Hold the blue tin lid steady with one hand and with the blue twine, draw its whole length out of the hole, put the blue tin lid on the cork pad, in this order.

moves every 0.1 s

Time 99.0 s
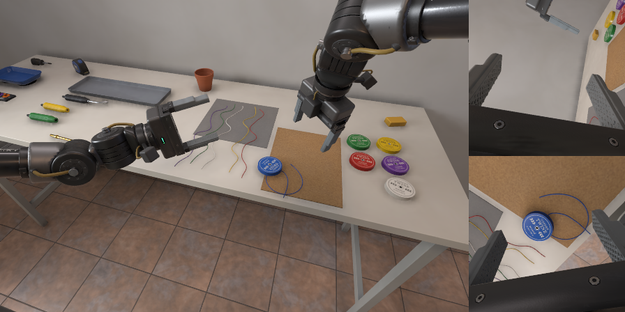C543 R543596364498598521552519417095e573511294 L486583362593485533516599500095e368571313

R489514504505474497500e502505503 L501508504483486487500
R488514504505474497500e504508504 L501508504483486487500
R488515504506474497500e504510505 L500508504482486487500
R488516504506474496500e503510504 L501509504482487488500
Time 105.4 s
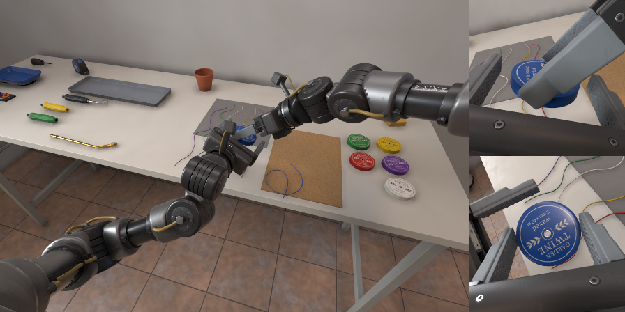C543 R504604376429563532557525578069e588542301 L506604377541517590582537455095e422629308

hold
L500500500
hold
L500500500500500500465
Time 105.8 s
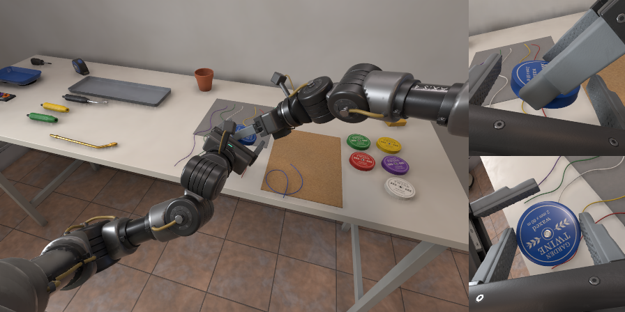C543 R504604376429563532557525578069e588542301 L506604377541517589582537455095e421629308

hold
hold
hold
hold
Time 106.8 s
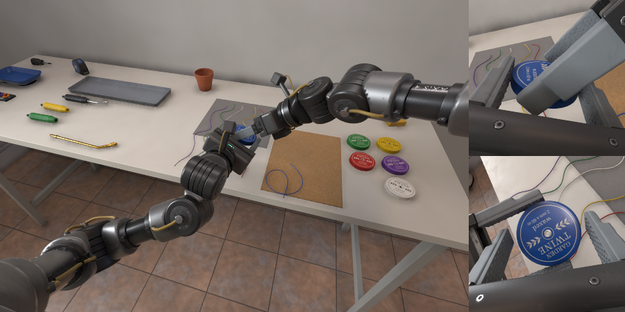C543 R504604375429563532557525578087e588542301 L506604377541517589582537455069e421629308

hold
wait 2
R504492500
R510478500
R518473498498503498462
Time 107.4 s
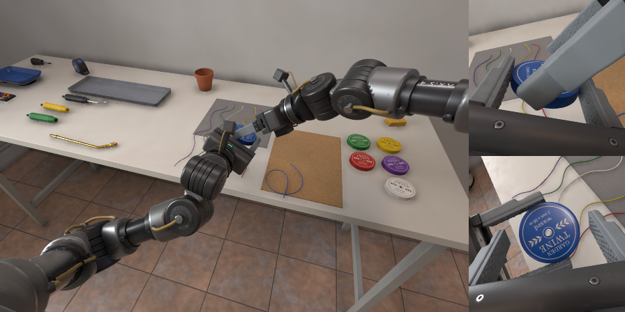C543 R505600375429563532557525578088e589539300 L506604377541517589582537455069e422629308

R525480495494508495500
R527493493490512493500
R524503494489514492500
R522510493489514491500
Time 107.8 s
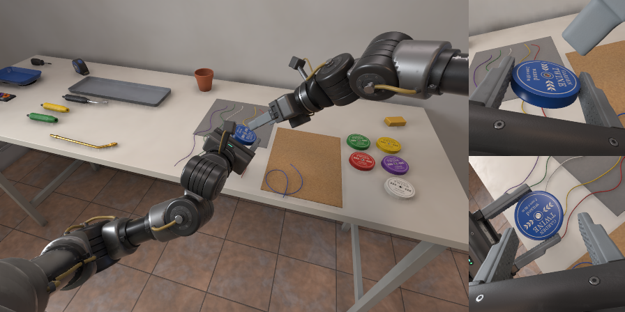C543 R515596373439572534570528566060e592531297 L506604377541517589582537455069e421629308

R522512493489514491500e494484497
R522512492489514492500
R522511492489514492500
R522511491489514491500
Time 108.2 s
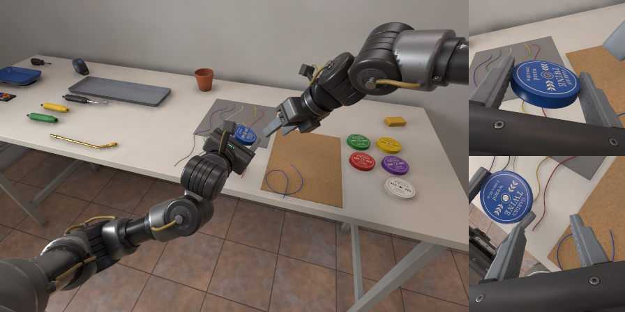C543 R525601370455583532585528546050e591526296 L506604377541517589582537455069e421629308

R522511492489514491500
R522511491488514491500
R522512491488514492500
R520513491489514491500
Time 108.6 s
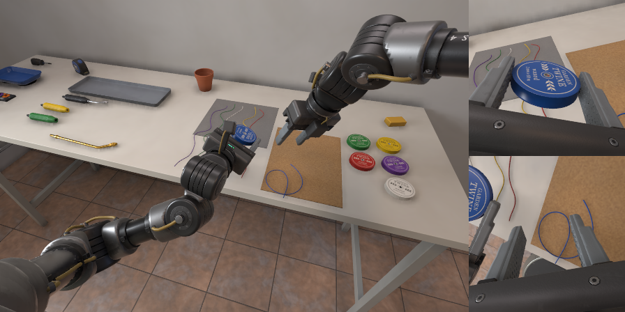C543 R534605366471592525595523523050e586524297 L506604377541517589582537455069e422629308

R518515492489513491500
R516518493489514491500
R513522494489514492500
R510527495489514492500
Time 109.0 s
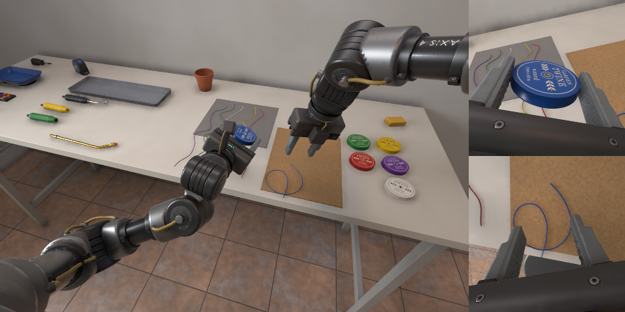C543 R540613364487598515599513501050e579526299 L506604377541517589582537455069e422629308

R506532496489514491500
R503531497490512492500
R501525498492509494500
R501515498495506496500e482519505
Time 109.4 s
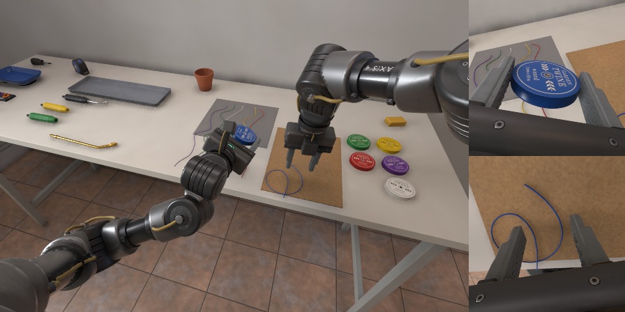C543 R542624362498600502599502483050e566535304 L506604377541517589582537455069e422629308

R501507499
hold
R500500500
hold
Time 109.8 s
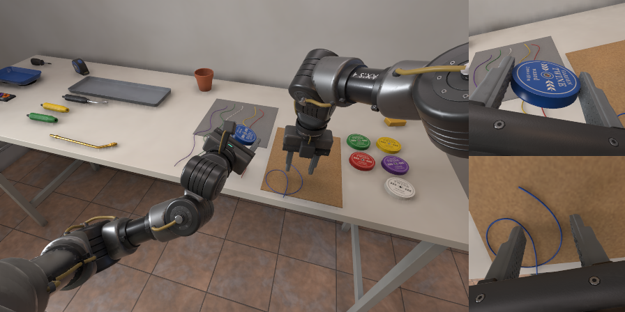C543 R542626362500600500598500481050e563538305 L506604377541517589582537455069e421629308

R500500499500500500497
R501501498500501500496
R502502497500502500500
R502502496500502500497
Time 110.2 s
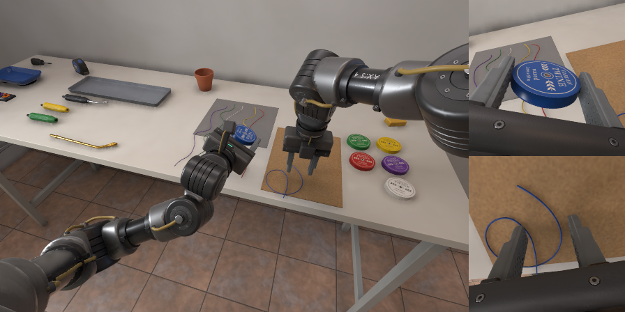C543 R543627361500600500598500480046e564538304 L506604377541517589582537455069e421629308

R501502495500502500500
R501502495500502500497
R502502495
R502502495500502500497
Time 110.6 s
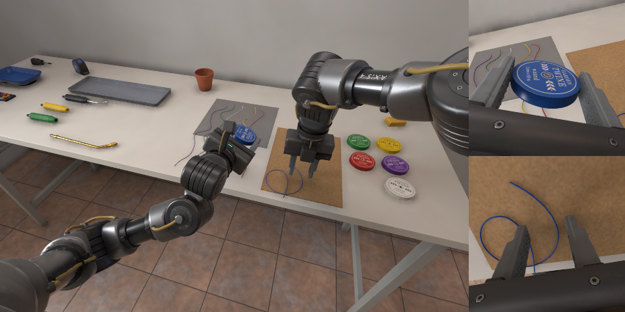C543 R543627359500600500597500477040e567538304 L506604377541517589582537455069e421629308

R501502495
R501502495500502500497
R502502495500502500500
R502502495500502500497
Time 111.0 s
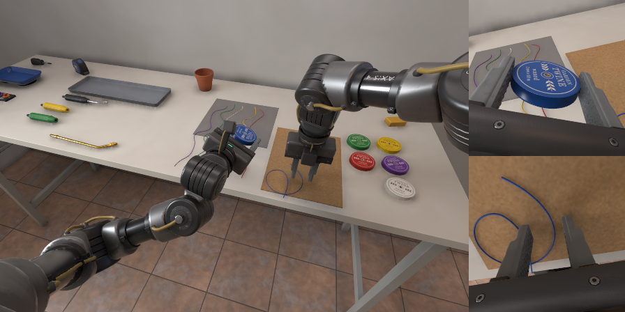C543 R544628358500600500597500474034e570538304 L506604377541517589582537455069e422629308

R502502495500502500500
R501502495500502500497
R502502496
R501503498500501500497
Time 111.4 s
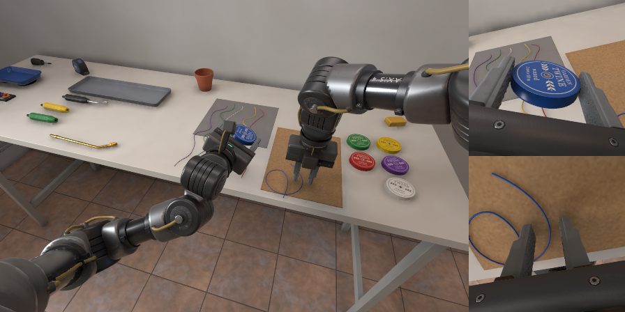C543 R544629356500600501596500472028e572538304 L506604377541517589582537455069e421629308

R500505499
R500505499
R500505500
R500504500
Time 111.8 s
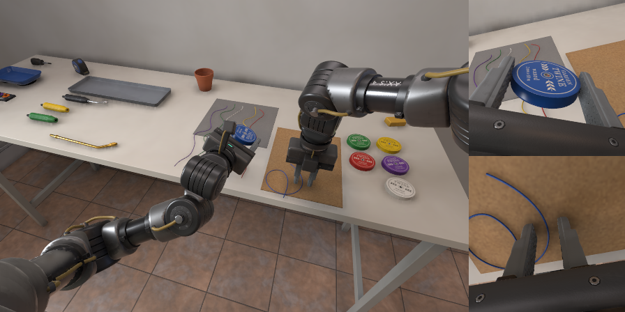C543 R544631355500600500596500471025e573539304 L506604377541517589582537455069e422629308

R500505500
R500505500
R500500500
hold
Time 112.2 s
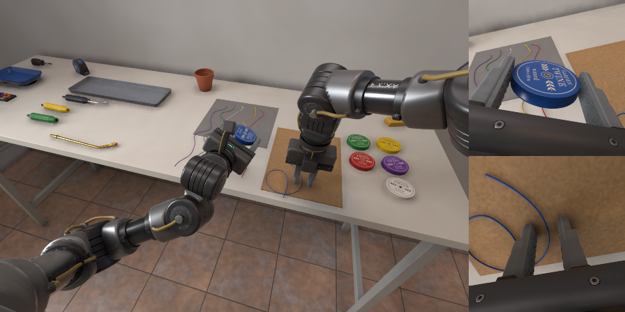C543 R545632356500600500596500471025e573540304 L506604377541517589582537455069e422629308

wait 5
R500500500500500500497
hold
hold
hold
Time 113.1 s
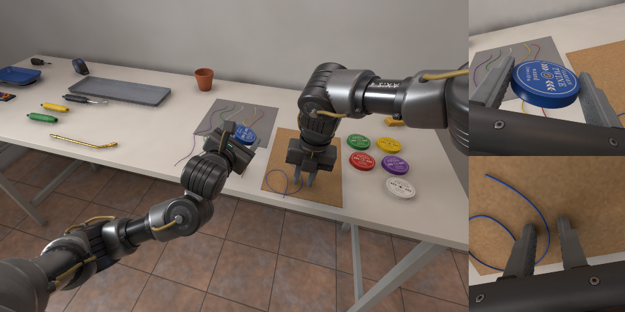C543 R544632356500600500596500471025e573539304 L506604377541517589582537455069e421629308

hold
hold
R500500500500500500497
hold
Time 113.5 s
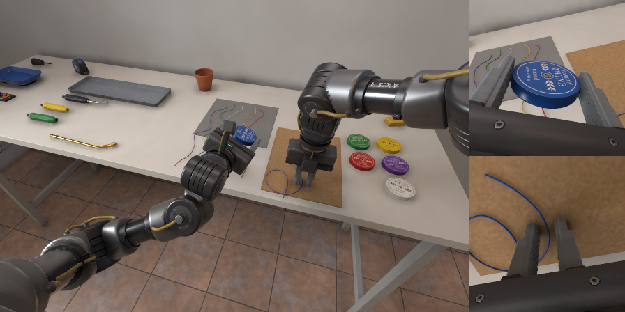C543 R544632356500600500596500471019e572539304 L506604377541517589582537455069e421629308

R500500500500500500497
hold
R500500499500500500497
hold
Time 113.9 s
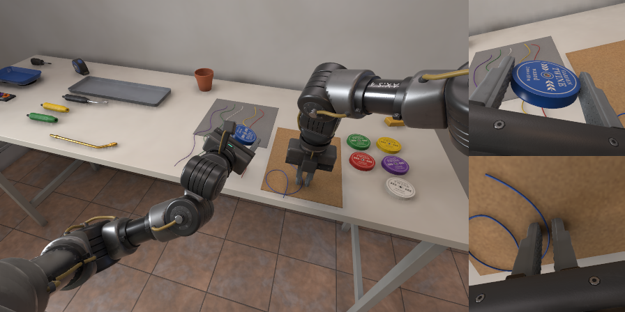C543 R544632355500600500596500471013e572539304 L506604377541517589582537455069e421629308

R500500500500500500497
hold
R500500500500500500497
hold
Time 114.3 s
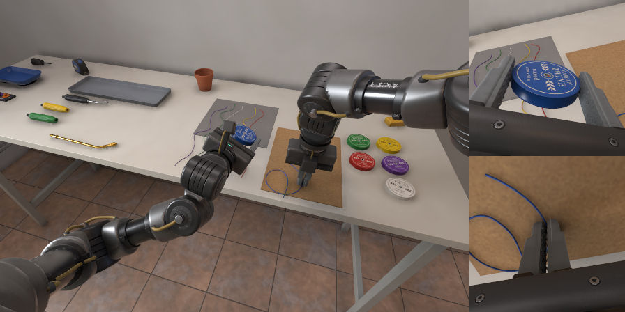C543 R544632355500600500596500471004e572539304 L506604377541517589582537455069e421629308

R500500500500500500497
hold
R500499500
R500496500
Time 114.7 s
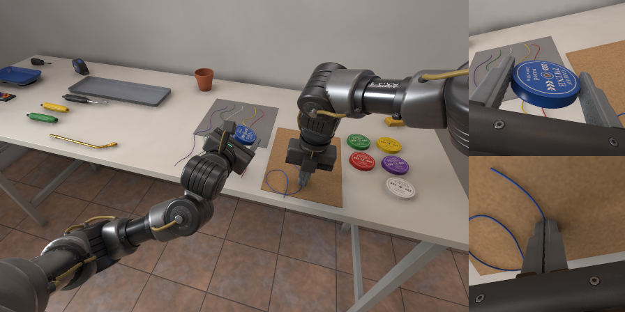C543 R544632356500600500596500471000e572539304 L506604377541517589582537455069e421629308

R500491500
R501484499
R501478499
R500475499
